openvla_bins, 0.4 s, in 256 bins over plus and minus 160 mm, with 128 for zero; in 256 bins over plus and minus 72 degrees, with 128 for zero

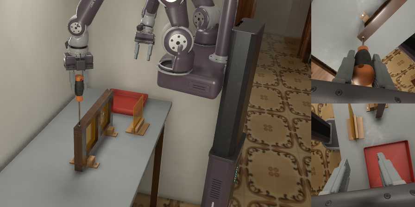R -68 -232 1863, -16 99 2, -98 -16 15, 54. L -278 -63 1338, -8 89 44, 93 -10 36, 33. Base. Camera 928, 8 -89 -44

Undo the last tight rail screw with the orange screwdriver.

128 128 128 128 128 128 148 129 128 128 121 209 168 0 128 128 128
